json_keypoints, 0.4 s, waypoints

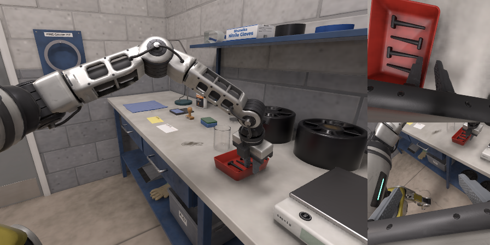R 289 -47 1266, -11 81 -58, 99 13 -1, 110. L 541 482 945, 10 33 -94, 73 -67 -15, 24. Camera 480 -103 1287, -25 91 -33, 96 26 -2
{"right": {"points": [301.9, -143.9, 1335.9, 224.2, -55.6, 1266.7, 353.1, -38.8, 1265.6]}, "left": {"points": [528.8, 442.2, 1057.2, 557.2, 467.0, 941.2, 525.2, 496.2, 947.9]}}

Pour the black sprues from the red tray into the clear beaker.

{"right": {"points": [301.3, -144.2, 1336.1, 223.7, -55.9, 1266.8, 352.7, -39.1, 1265.8]}, "left": {"points": [529.5, 446.2, 1047.5, 557.9, 469.8, 931.2, 526.3, 499.4, 937.8]}}
